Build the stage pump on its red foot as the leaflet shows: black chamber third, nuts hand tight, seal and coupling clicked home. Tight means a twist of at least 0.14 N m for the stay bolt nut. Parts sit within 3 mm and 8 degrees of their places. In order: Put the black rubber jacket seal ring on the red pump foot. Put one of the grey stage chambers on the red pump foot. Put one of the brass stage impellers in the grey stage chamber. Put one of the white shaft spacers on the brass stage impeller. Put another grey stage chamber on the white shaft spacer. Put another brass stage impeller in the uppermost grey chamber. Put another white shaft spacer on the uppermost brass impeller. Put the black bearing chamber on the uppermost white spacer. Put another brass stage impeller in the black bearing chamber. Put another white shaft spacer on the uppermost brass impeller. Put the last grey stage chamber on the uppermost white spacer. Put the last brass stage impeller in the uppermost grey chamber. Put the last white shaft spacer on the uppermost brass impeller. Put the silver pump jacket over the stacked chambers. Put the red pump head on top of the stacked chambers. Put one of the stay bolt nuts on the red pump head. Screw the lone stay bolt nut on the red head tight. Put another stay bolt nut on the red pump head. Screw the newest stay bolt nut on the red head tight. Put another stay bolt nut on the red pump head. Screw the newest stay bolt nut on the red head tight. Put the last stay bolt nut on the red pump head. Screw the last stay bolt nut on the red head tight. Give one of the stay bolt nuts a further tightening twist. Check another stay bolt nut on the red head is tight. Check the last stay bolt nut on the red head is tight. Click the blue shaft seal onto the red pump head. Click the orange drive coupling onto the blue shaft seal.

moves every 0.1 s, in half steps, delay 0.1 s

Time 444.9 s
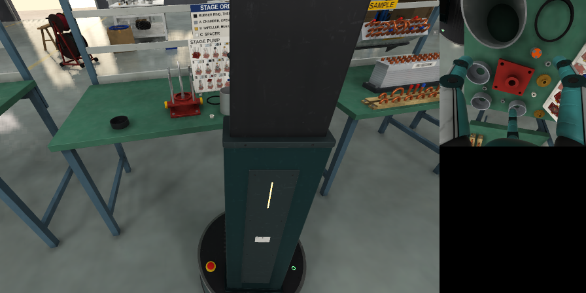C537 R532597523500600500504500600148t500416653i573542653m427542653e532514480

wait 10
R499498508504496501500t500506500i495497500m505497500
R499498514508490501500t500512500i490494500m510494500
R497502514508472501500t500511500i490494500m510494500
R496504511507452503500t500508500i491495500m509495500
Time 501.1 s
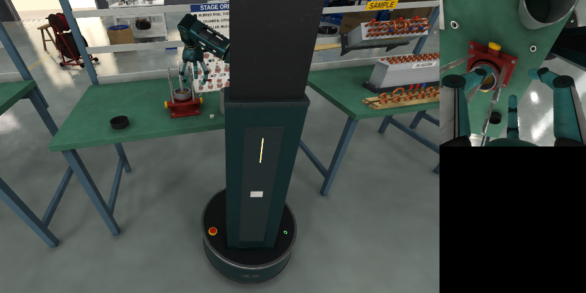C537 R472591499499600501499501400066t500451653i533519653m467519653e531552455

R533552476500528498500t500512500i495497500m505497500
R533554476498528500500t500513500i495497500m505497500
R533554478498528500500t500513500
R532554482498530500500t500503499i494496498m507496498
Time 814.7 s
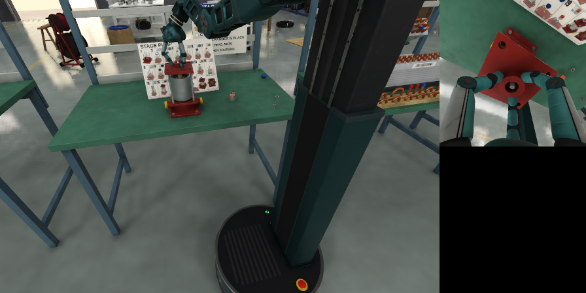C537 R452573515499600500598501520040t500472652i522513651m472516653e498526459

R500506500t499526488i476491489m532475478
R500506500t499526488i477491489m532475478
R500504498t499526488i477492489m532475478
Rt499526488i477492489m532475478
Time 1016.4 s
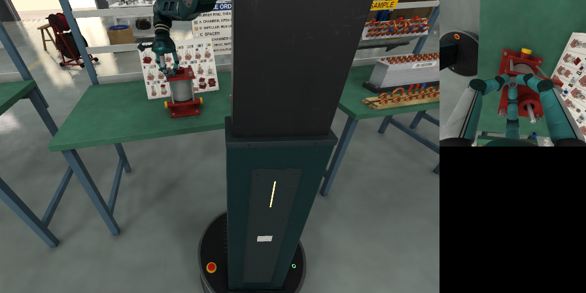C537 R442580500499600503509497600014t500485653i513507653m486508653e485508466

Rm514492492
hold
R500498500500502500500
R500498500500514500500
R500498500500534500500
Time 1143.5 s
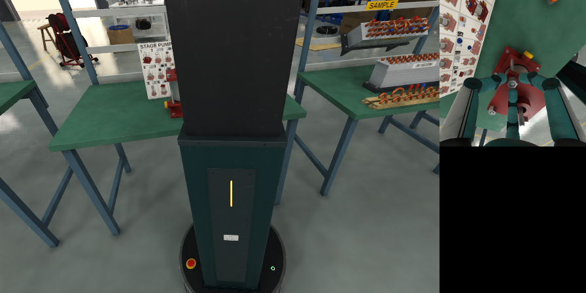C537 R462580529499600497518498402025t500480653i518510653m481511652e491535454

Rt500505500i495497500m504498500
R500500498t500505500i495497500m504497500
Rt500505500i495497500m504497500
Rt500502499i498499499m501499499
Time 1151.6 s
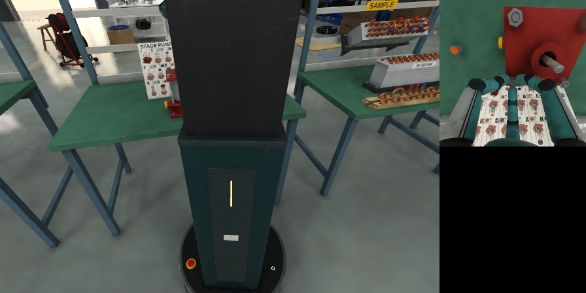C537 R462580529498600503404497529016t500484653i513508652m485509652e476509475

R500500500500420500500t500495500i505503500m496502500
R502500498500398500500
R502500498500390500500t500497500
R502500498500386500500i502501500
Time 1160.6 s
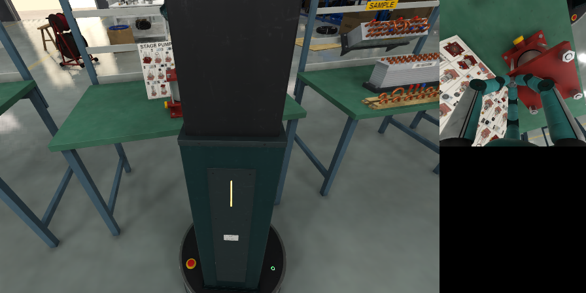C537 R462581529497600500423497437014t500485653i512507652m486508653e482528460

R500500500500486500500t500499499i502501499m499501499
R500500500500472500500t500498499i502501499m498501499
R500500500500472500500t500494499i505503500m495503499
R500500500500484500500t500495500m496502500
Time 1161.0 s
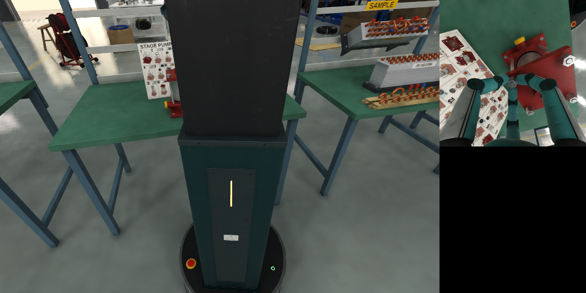C537 R462581529497600500431497428018t500482652i514508652m484509653e483529459

R500498500500496500500t500497500
hold
hold
hold
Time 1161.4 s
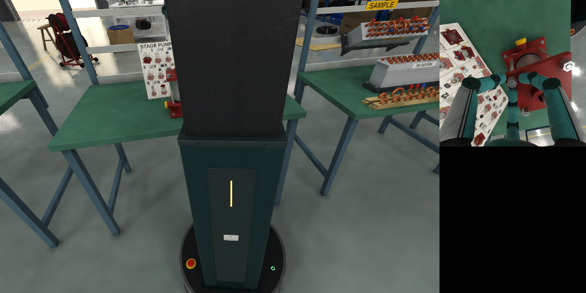C537 R462581529497600499436497423028t500477652i519511652m481511653e484530458

hold
R500500500
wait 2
R500486502
R500472500
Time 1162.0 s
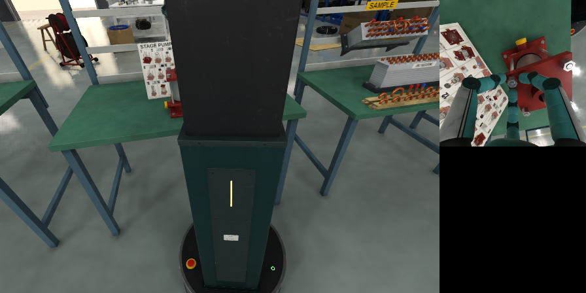C537 R462581529497600499436497423028t500477652i519511652m481511653e484530458

R500462500
R500462500
R500474500
hold
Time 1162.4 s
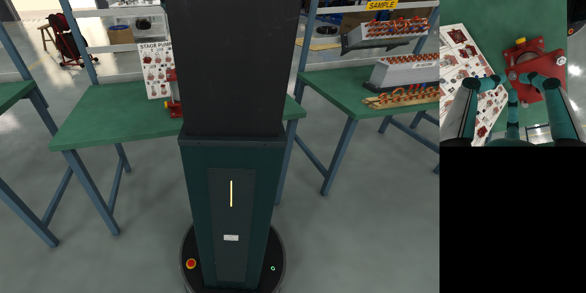C537 R462574529497600499436497423028t500477652i519511652m481511653e483529459

hold
hold
R495486493500494500500i501501500
R487472481502484500500
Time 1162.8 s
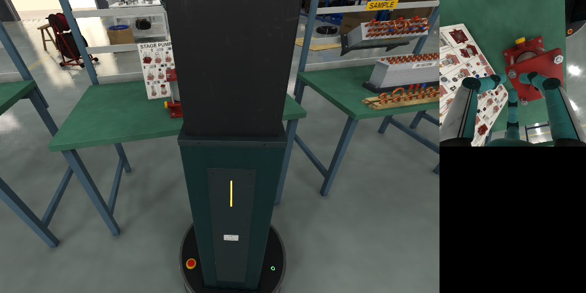C537 R462572529497600499436497423028t500477652i519511652m481511653e483529459

R471460458504466501500
R455458436504446501500
R438470419508426500500
R428490409510414500500
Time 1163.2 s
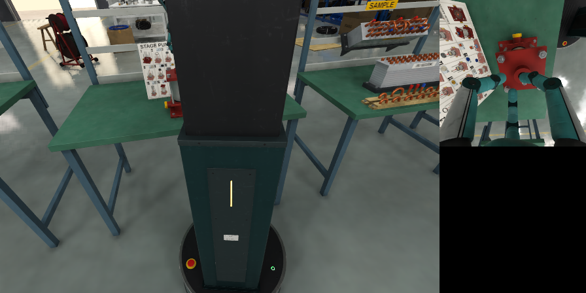C537 R454564519496600501462500408029t500477652i520511652m481511653e483533453

R422510406512408500500
R421522410512410500500
R426528417512418500500
R436526429510430500500
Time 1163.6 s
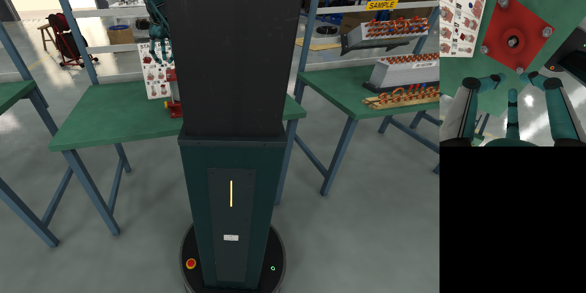C537 R438566500495600508526509404029t500477652i520511652m481511653e485541438

R453522448508450501500
R469514468504470501500
R485506485502486500500
hold
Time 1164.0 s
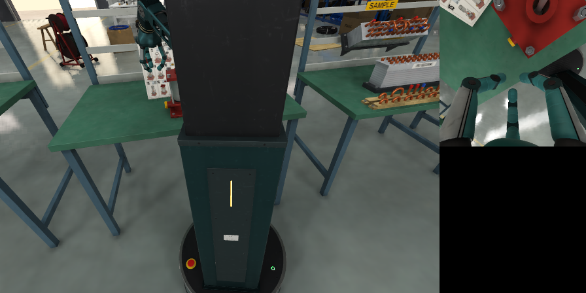C537 R429570490492599511555514418029t500477652i520511652m481511653e487544430

hold
hold
B499500497
B497500488
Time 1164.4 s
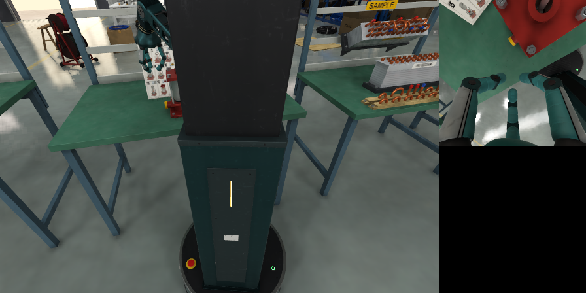C537 R428570490492599511556514418029t500477652i520511652m481511653e488544430

B493500474
R502500500 B490500459
B487501447
B484501437
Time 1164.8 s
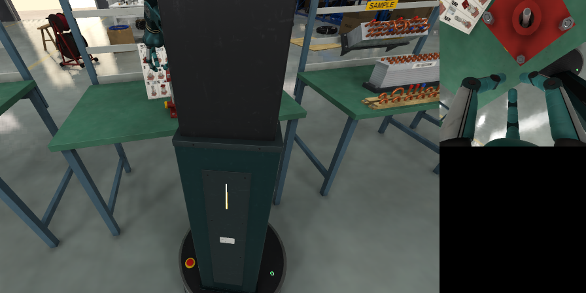C537 R437570494493599512548514414029t500477652i520511652m481511653e490544429

R502500500 B482501431
R502500500 B480501426
B480501422
B480501422
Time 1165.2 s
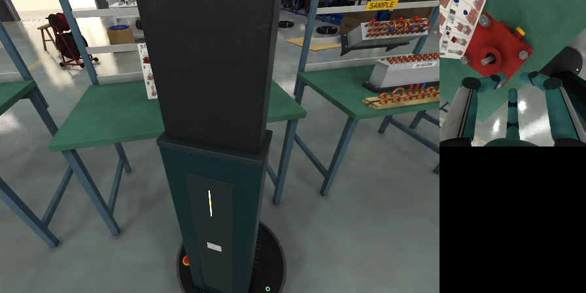C537 R459570499496599513530514406029t500477652i520511652m481511653e497544424

B481501426
B482501431
B485501440
B487501450
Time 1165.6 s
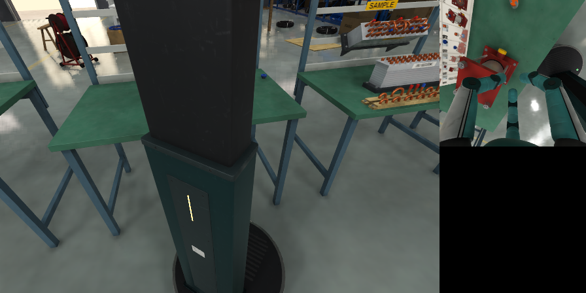C537 R481570499498599514509514401029t500477652i520511652m481511653e503544418

B490501463
R498500502 B494500477
B498500491
R498500502
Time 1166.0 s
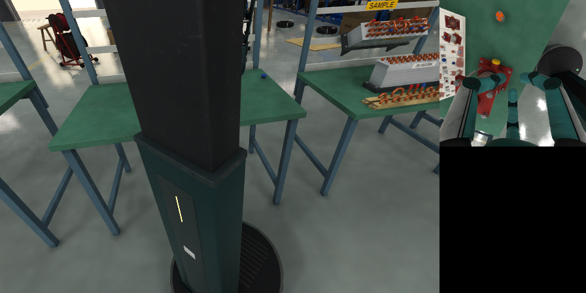C537 R491570497500599514499514401029t500477652i520511652m481511653e506544414

hold
hold
hold
hold
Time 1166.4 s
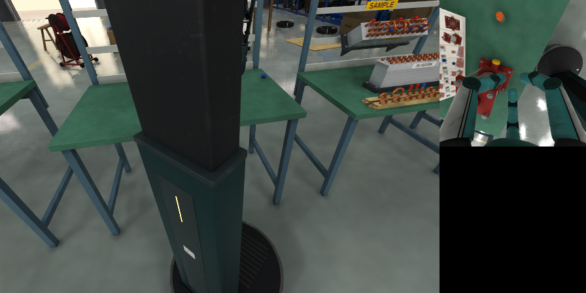C537 R491570498500599514499514401029t500477652i520511652m481511653e505544414

R487500504498504502500
R468500510494510501500
R439498519487518502500
R416500525483524503500
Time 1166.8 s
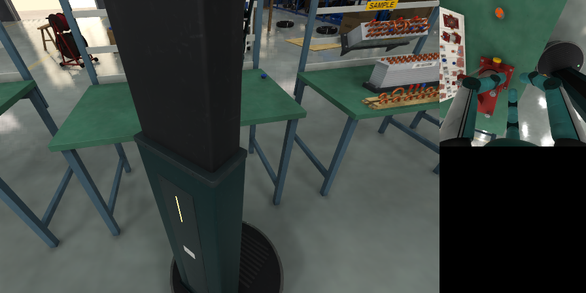C537 R487570499500599511494511401029t500477652i520511652m481511653e504543416

R412504526481526503500
R423512522484526501500
R450520515490518500500
R476524508494508499500
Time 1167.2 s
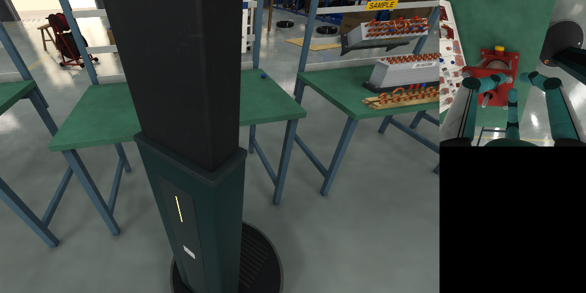C537 R469572504499600498476498403029t500477652i520511652m481511653e493535429

R493516503
hold
hold
R496504499502488502500
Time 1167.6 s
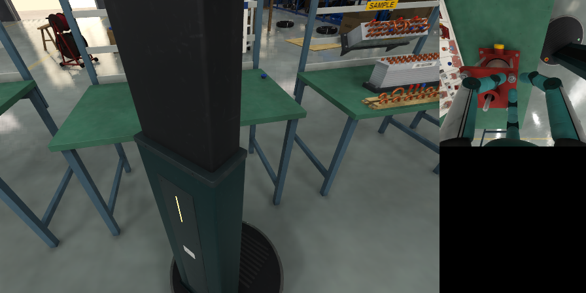C537 R468575504500600497474497403029t500477652i520511652m481511653e491532431

R492508499502478502500
R494514499500476502500
R496518499500482500500
R500522500
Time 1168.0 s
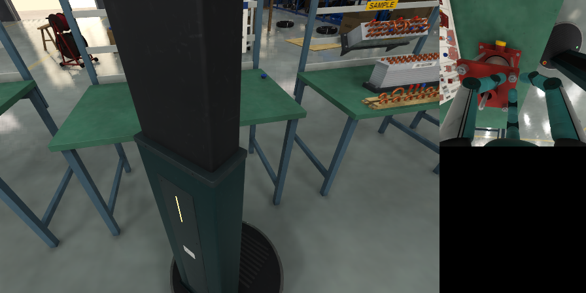C537 R466577504499600497488497401029t500477652i520511652m481511653e492533430

R500520500
R500512500
hold
hold
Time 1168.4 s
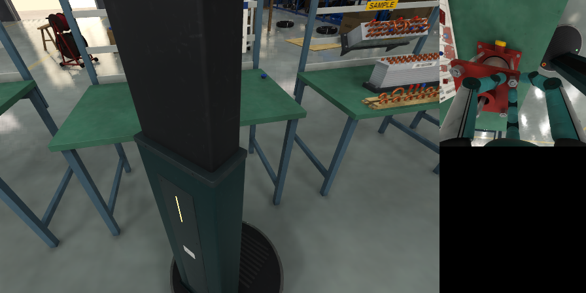C537 R466580504499600497490497401029t500477652i520511652m481511653e492534430

R502500500500504502500t500502500i498499500m503498500
R502500500500508502500t500504500i496498500m505497500
R500498500500508500500t500504500
R500498500500508500500t500504500i496498500m505497500
R500500500500520500500t500504500i496498500m505497500
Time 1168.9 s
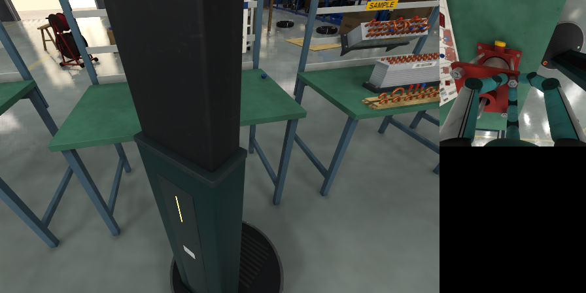C537 R467580504498600497486497401021t500481652i517510652m485509653e492534430

R500500500500536500500t500504500i496498500m505497500
R500500498500558500500t500504500i496498500m501500499
R500500500500574500500t500501500i499500500m503498499
R500502500500568498500t500505498i495497497m508495496
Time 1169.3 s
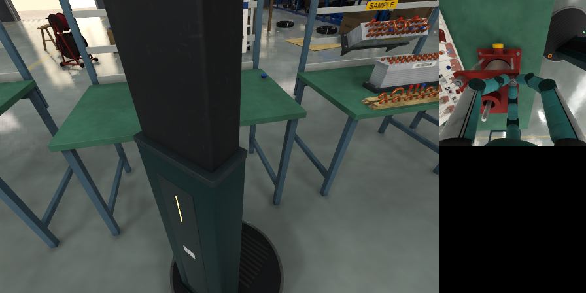C537 R466580504497600497461497408015t500484653i514508653m487508654e490532431

R500500500500550498500t500508495i490494494m513492493
R502500500500528500500t500509495i489494493m514492492
Rt500508496i491495495m512493493
Ri490494495
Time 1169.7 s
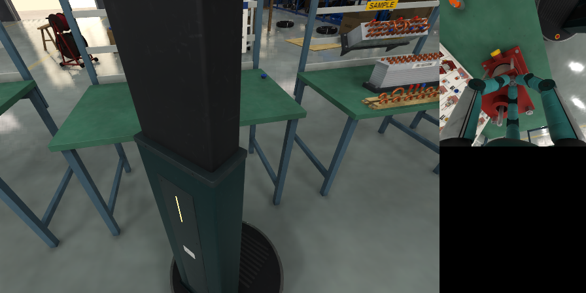C537 R466580504497600499430497429013t500485652i513507652m488507653e487529434

Rt500509496i489494494m513492492
Rt500507497i491495496m511494495
R500500500500498500500t500502499i497498498m504498498
R500502500500494500500t500499500i501500500m499500500
R500502500500492500500t500499500i501501500m499501500
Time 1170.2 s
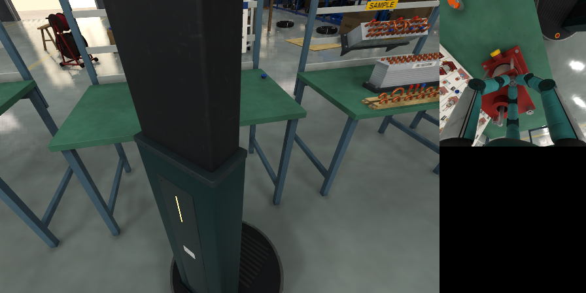C537 R466580504497600499430497429014t500485652i513508652m488507653e487529434

R500502500500494500500t500498500i501501500m498501500
Rt500498500i502501500m498501500
Rt500495500i504502500m495503500
Rt500496500m495503499
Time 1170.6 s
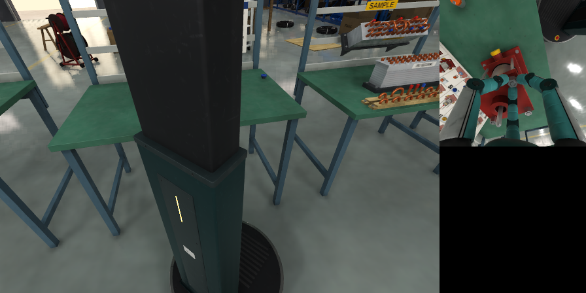C537 R466581504497600499433497426018t500482652i515509652m485508653e487529434

hold
Rt500503500i498499500m505497499
Rt500505500i496498500m504497500
Rt500505500m504498500
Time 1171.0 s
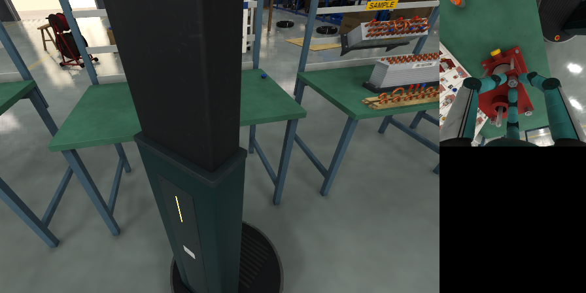C537 R466581504497600499433497426025t500479652i518510652m482510652e487529434

Rt500505500i496498500m504498500
Rt500505500i496498500m504498500
Rt500499500i499500500m504497500
Rt500504498i494497497m506497497
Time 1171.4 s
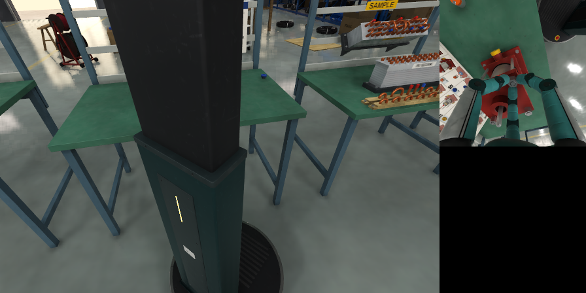C537 R466581504497600499433497426015t500485653i514508653m487508653e487529434

Rt500512494i485492491m514492491
Rt500519490i478487485m522487484
Rt500519489i477487484m522487484
hold
R500498498500504500500i478487485
